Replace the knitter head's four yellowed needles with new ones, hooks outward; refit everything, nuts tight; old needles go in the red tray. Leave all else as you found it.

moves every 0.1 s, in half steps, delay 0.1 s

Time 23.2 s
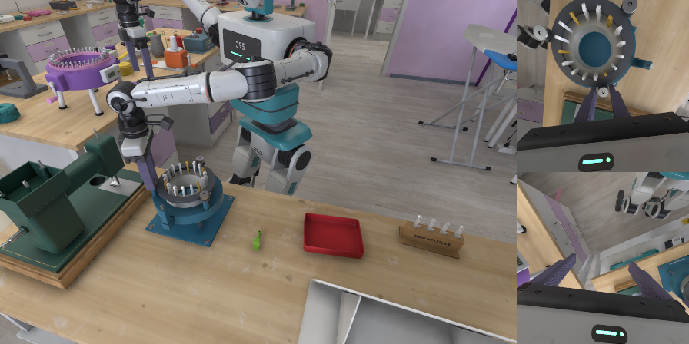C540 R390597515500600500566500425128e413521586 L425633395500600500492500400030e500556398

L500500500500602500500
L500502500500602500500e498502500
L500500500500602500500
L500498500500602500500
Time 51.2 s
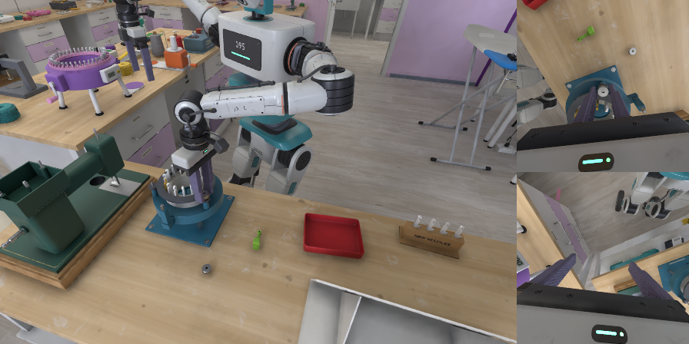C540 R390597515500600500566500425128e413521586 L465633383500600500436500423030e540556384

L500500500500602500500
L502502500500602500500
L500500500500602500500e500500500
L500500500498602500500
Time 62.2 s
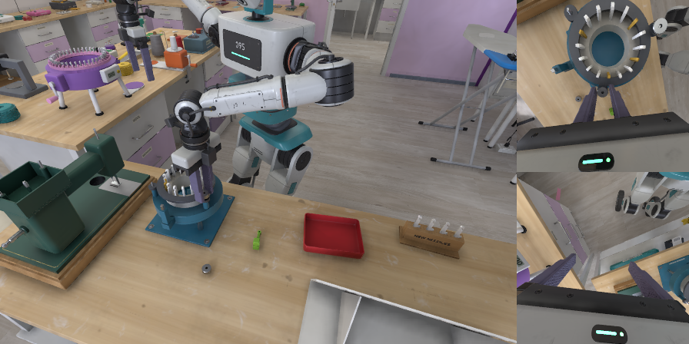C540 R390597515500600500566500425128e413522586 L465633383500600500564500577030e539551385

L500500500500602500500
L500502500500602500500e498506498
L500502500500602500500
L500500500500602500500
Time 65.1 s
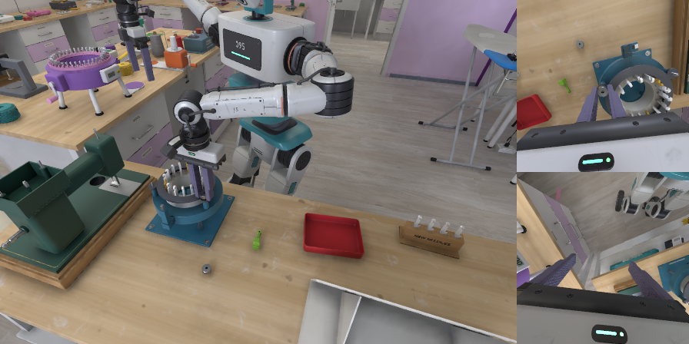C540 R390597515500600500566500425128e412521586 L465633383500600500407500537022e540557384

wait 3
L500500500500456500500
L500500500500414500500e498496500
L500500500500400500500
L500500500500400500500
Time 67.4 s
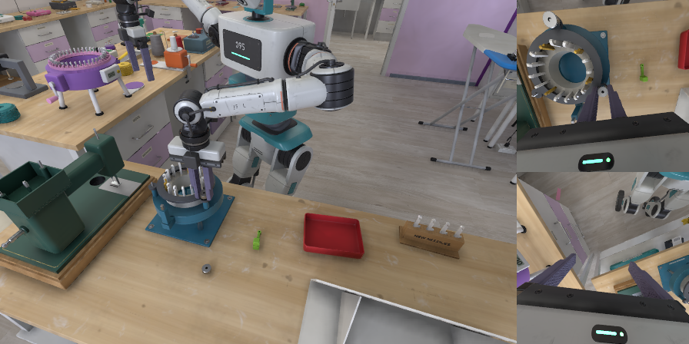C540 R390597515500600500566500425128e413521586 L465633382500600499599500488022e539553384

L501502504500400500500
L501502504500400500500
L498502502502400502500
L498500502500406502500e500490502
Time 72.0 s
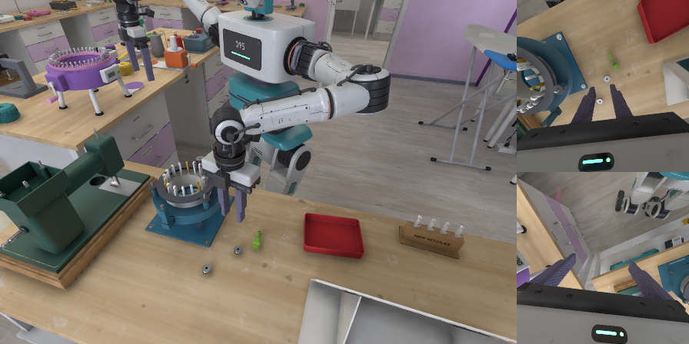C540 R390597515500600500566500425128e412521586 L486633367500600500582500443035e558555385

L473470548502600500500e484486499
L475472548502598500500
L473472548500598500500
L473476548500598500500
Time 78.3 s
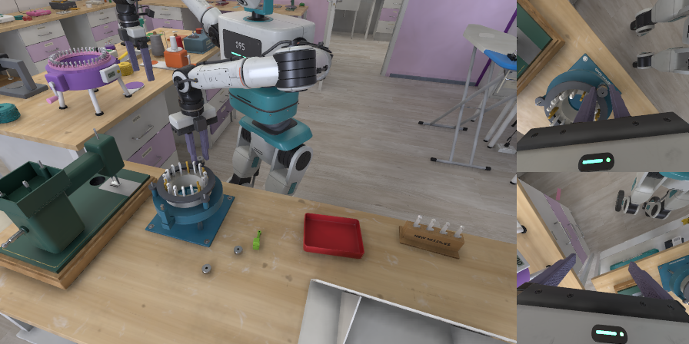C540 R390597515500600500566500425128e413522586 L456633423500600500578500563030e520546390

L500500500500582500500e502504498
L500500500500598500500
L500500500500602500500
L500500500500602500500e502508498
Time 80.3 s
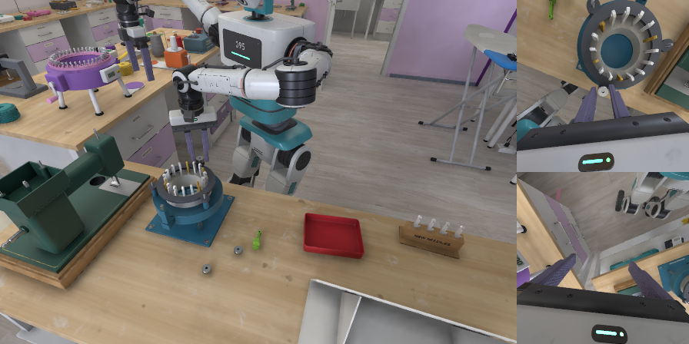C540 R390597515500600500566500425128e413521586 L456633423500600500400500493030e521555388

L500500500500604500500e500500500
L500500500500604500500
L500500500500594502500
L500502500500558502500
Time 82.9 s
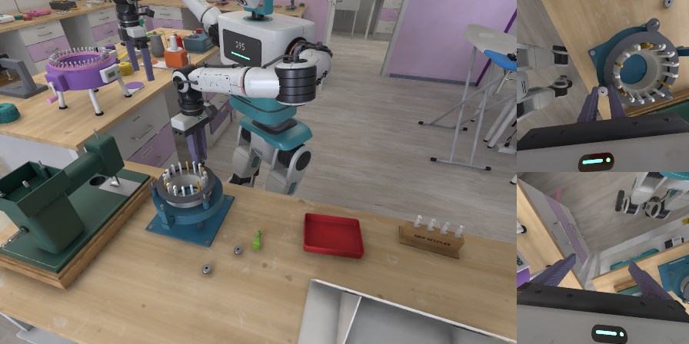C540 R390597515500600500566500425128e413521586 L456633423500600500465500406022e521553388

L502500502500398500500
L502500502500398500500
L502500502500398500500
L502500502500398500500e500490502
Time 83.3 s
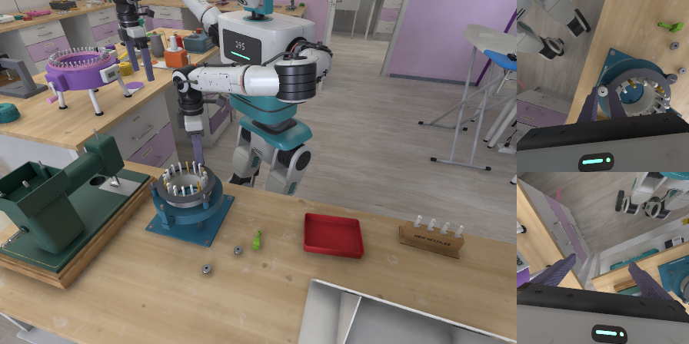C540 R390597515500600500566500425128e412521586 L456633423500600500541500409022e521552388

L502500502500398500500
L502500502500398500500e500490502
L502500502500396500500
L502500502500396500500e500490502
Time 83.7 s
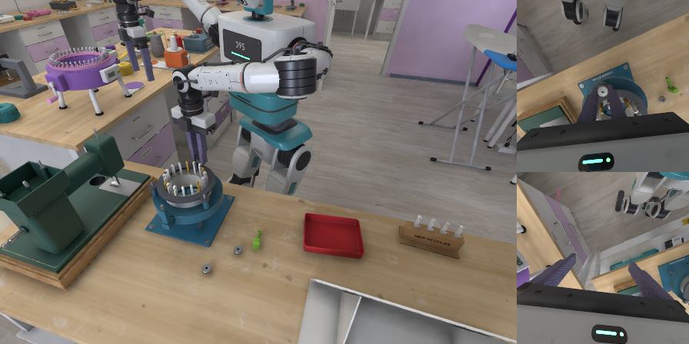C540 R390597515500600500566500425128e413521586 L456632423500600500594500465022e521549389

L500500502500398500500
L500502502500398500500e495488505
L500502502500398500500
L500502502500406500510
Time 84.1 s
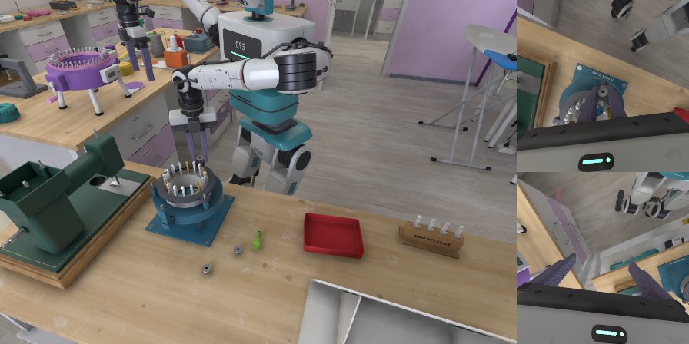C540 R390597515500600500566500425128e413521586 L456632423500600500591500541022e520547390

L500502502500442500508
L500502502500480500500
hold
hold
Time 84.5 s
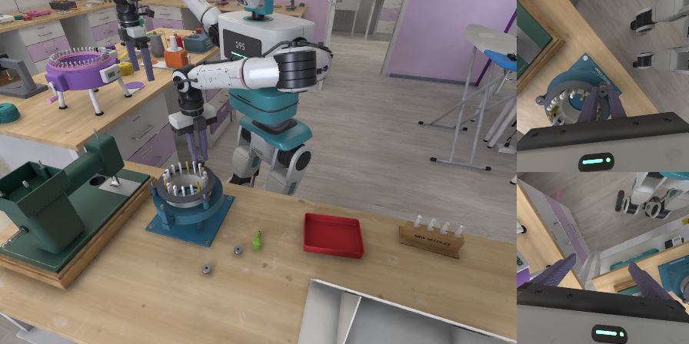C540 R390597515500600500566500425128e413521586 L456632423500600500577500564022e520547390

hold
hold
hold
L500498500500508500500
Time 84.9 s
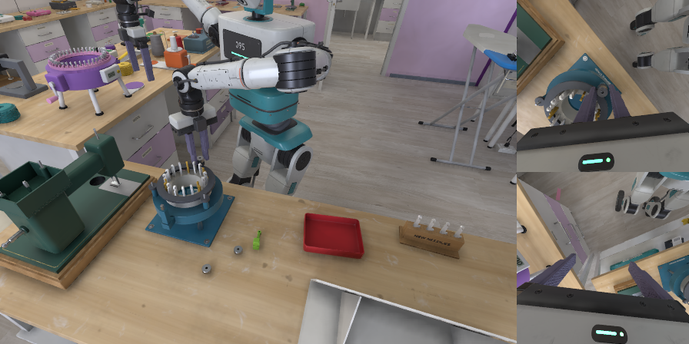C540 R390597515500600500566500425128e413521586 L456633423500600500577500564030e520547390

L500498500500544500500e500498500
L500500500500582500500
L500500500500598500500
L500500500500602500500e502508498
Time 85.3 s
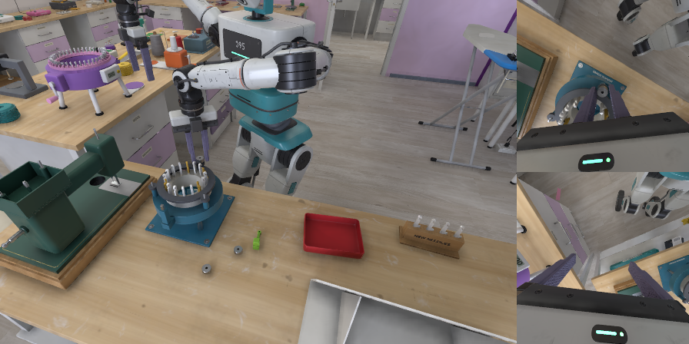C540 R390597515500600500566500425128e412521586 L456633423500600500599500517030e521548389

L500500500500602500500
L500500500500602500500
L500500500500602500500e502510498
L498500498500602500500
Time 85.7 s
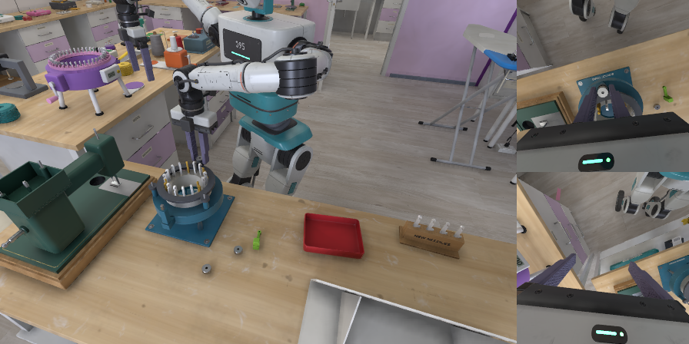C540 R390597515500600500566500425128e412521586 L456633423500600500582500442030e521550389

L500500498500602500500e498504500
L500502500500602500500
L500500500500604500500
L500500500500604500500
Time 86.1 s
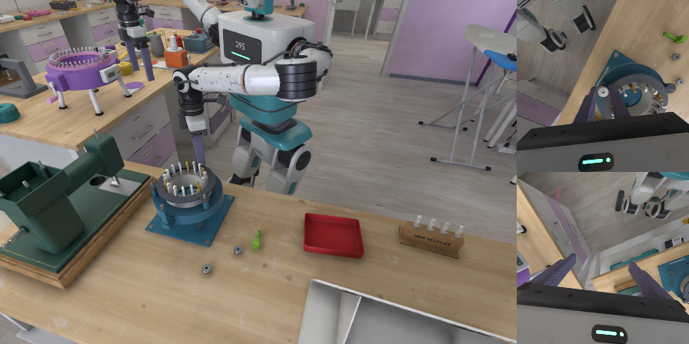C540 R390597515500600500566500425128e413521586 L456633423500600500516500401030e521552388

L500500500500602500500e498504500
L500500500498602500500
L500500500498602500500
L502500500500602500500e498504500
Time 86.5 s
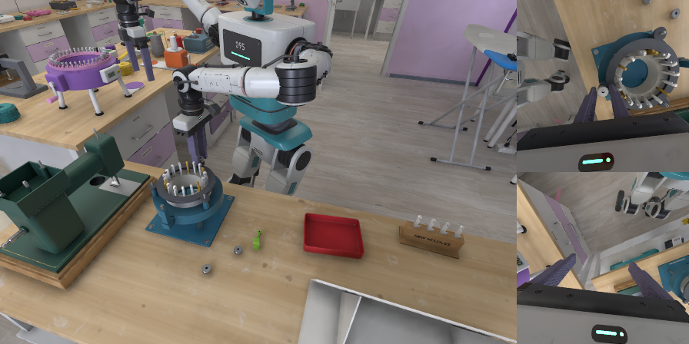C540 R390597515500600500566500425128e413521586 L456633423500600500442500419030e521554388

L500500500500602500500
L500500500500602500500
L500502500500602500500e498504500
L500500500500602500500
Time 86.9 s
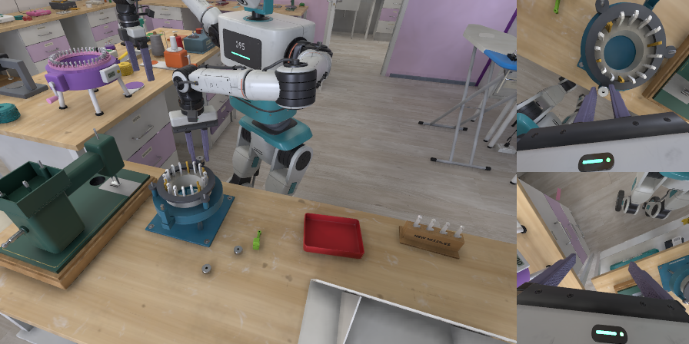C540 R390597515500600500566500425128e413521586 L456633423500600500401500483030e521555388

L500498500500602500500
L500500500500602500500
L500502500500602500500e498504500
L500500500500596500500
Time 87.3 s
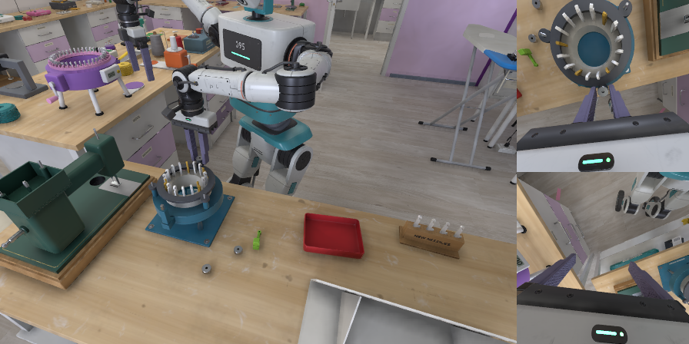C540 R390597515500600500566500425128e413521586 L456633423500600500413500549030e521556387

L500498500500560500500
L500500500
hold
L500500500500500502470
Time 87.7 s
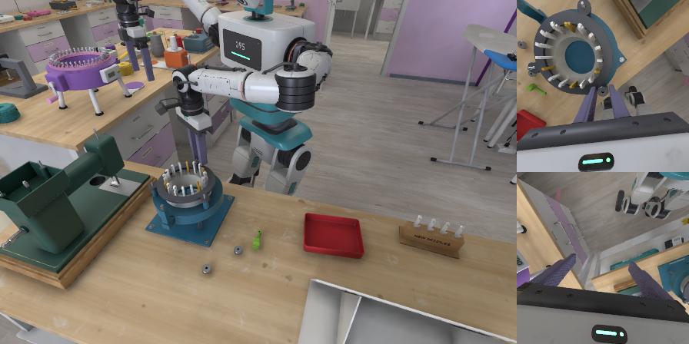C540 R390597515500600500566500425128e413521586 L456633423500600500436500577030e521557387

hold
hold
hold
hold
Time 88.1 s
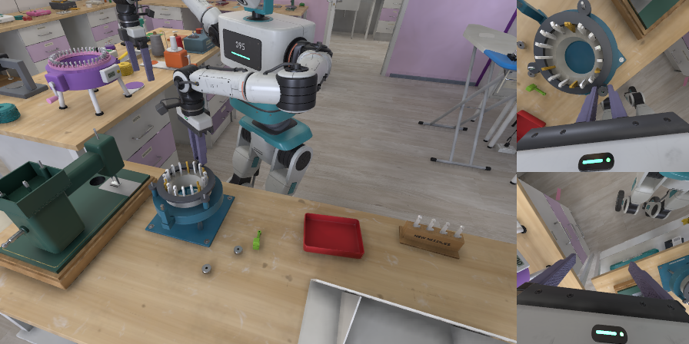C540 R390597515500600500566500425128e413521586 L456633423500600500437500577023e522557387

hold
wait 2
L500500500500456498500
L500500500500412498500e495490503
L500500500500398500500
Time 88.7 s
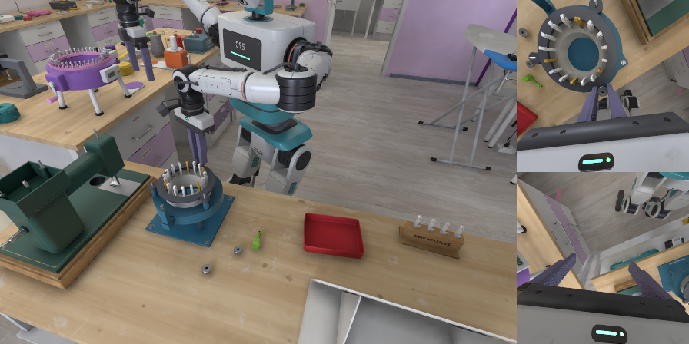C540 R390597515500600500566500425128e413521586 L456633423500600500420500560022e521557387

L500500500500398500500
L500500500500398500500e496492503
L500500500500398500500
L500500500500398500500
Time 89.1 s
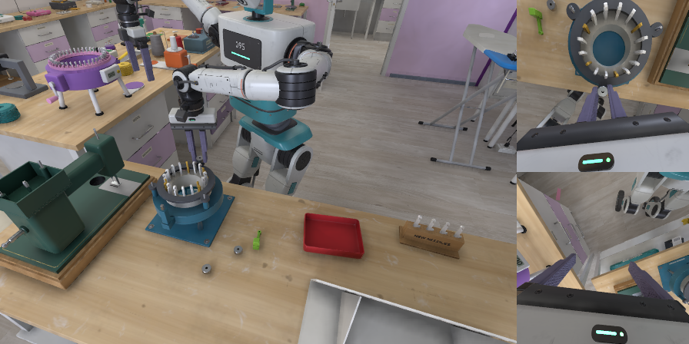C540 R390597515500600500566500425128e413521586 L456633423500600500403500477022e521554388

L502500500500398500500e502496500
L502500500500398500500
L502500500500398500500e500488502
L502500500500396500500
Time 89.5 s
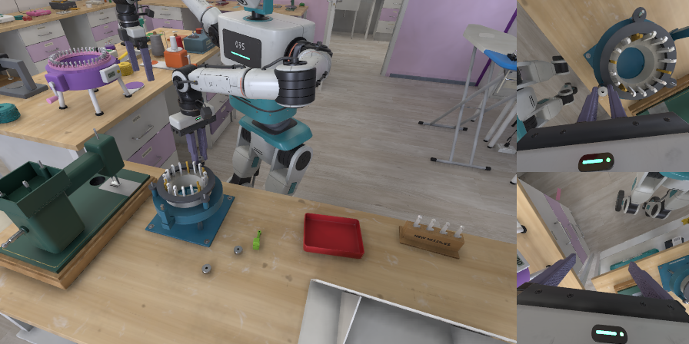C540 R390597515500600500566500425128e412521586 L455632423500600500447500415022e521553388

L502502500500396500500
L502502500500398500500e504492499
L502502502500398500500
L502502502500398500500
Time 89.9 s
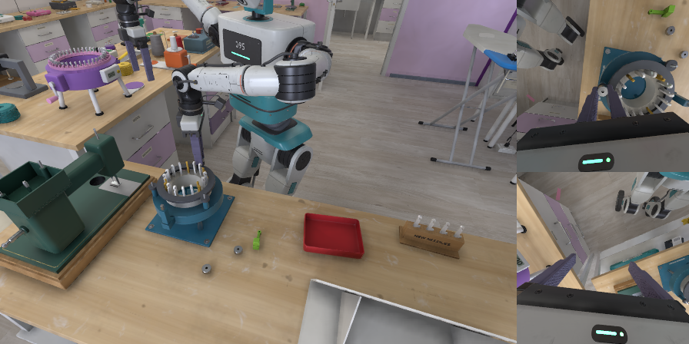C540 R390597515500600500566500425128e412521586 L455632423500600500523500403022e521552388

L502502502500398500500e500490502
L502502502500398500500
L502502502500398500500
L503502504500398500500e500490502
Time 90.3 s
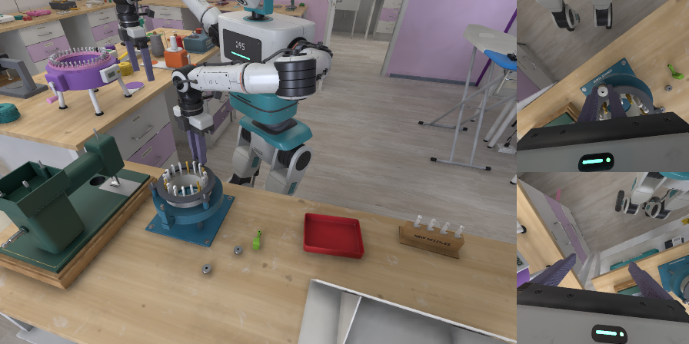C540 R390597515500600500566500425128e413521586 L456632423500600500585500447022e521550389

L503502504500398500500
L501502504500398500500
L501502504500398500500e498490502
L501502504500398500500
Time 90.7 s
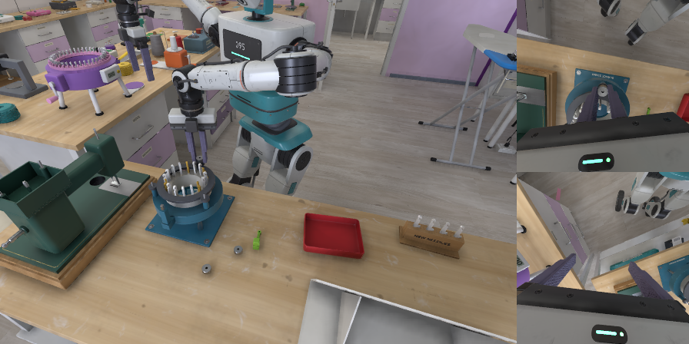C540 R390597515500600500566500425128e413521586 L456632423500600500597500523022e521548389

L501502504500404500510
L500502502500440500508
hold
hold
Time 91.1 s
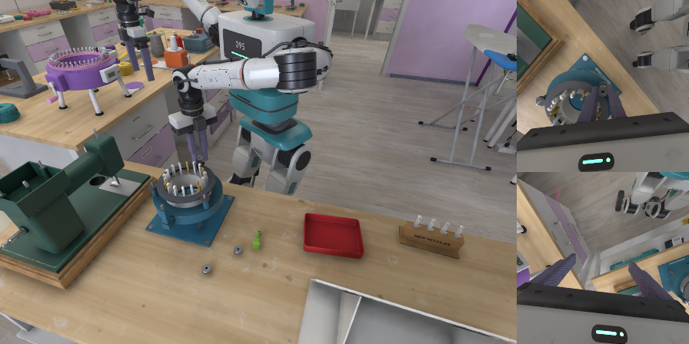C540 R390597515500600500566500425128e413521586 L456632423500600500577500564022e520547389

hold
hold
L500500500500508500500e500494502
L500500500500544500500e502498500
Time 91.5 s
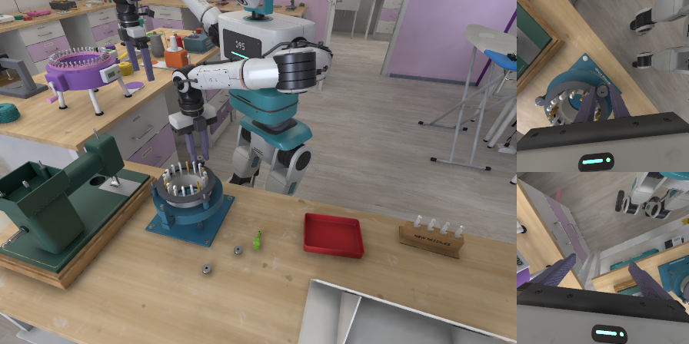C540 R390597515500600500566500425128e413521586 L456633423500600500579500562030e520547390

L498498500500582500500
L500500500500598500500
L500502500500602500500e502508498
L500500500500602500500
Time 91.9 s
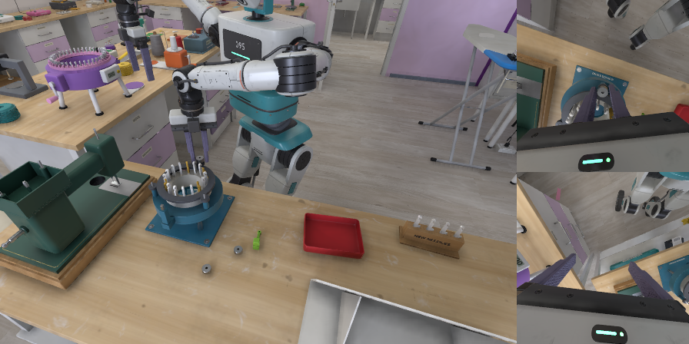C540 R390597515500600500566500425128e413521586 L456633423500600500600500497030e521549389

L500498500500602500500
L500500500500602500500e502506498
L500500500500602500500
L500500500500602500500
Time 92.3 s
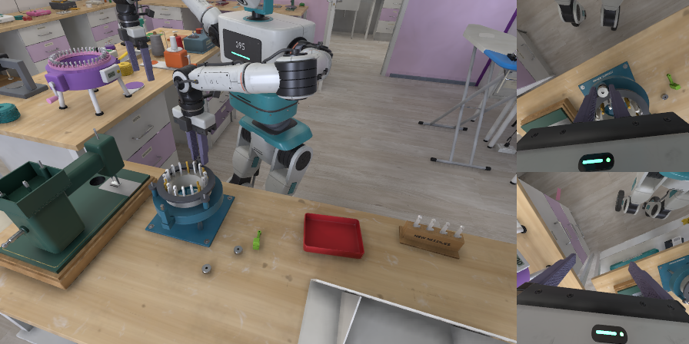C540 R390597515500600500566500425128e413521586 L456633423500600500576500435030e521550389

L500502500500602500500e502510498
L500500500500602500500
L500500500500604500500e498504500
L500500500500604500500
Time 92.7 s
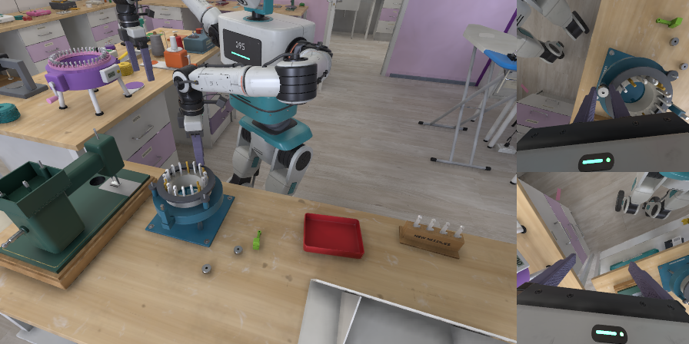C540 R390597515500600500566500425128e413521586 L456633423500600500507500400030e521552388

L500500500500602500500
L500500500498602500500e498502500
L500500500498602500500
L500500500500602500500
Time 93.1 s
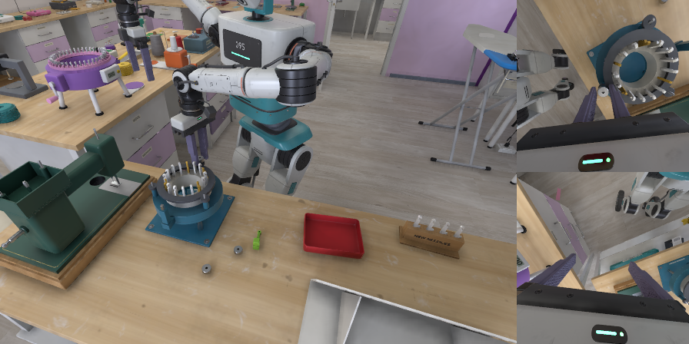C540 R390597515500600500566500425128e413521586 L456633423500600500427500431030e521553388

L500500500500602500500
L500500500500602500500e498502500
L500500500500602500500
L500500500500602500500
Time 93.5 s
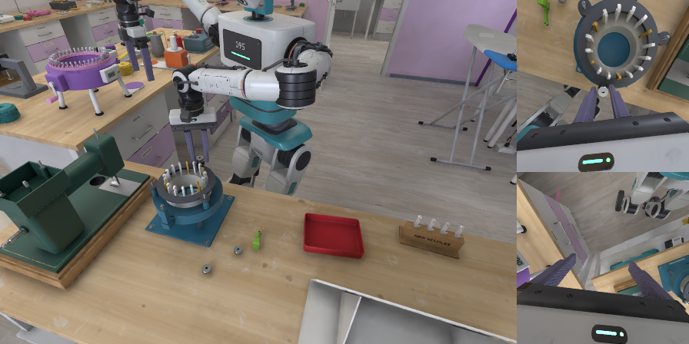C540 R390597515500600500566500425128e413521586 L456633423500600500400500503030e521555388

L500500500500602500500e500502500
L500500500500602500500
L500500500500596500500
L500500500500560500500
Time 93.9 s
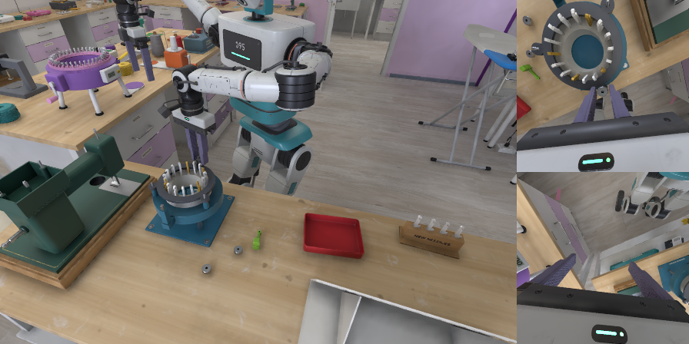C540 R390597515500600500566500425128e413522586 L456633423500600500430500571030e521556388

L500500500
hold
L500500500500500500470
hold
hold
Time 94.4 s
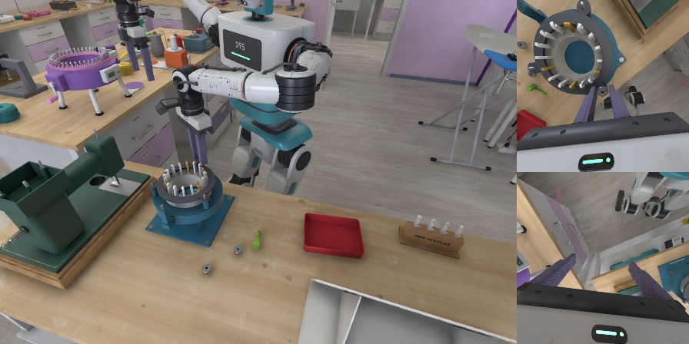C540 R390597515500600500566500425128e413522586 L456633423500600500437500577030e521557387

hold
hold
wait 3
L500500500500456500500
L500500500500412500500e502494500
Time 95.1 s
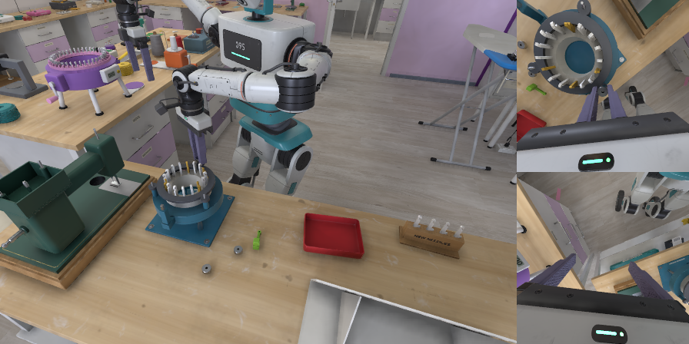C540 R390597515500600500566500425128e413522586 L456633423500600500433500574022e521557387

L500500500500398500500
L500500500500398500500e498488502
L500500500500398500500
L500500500500396500500
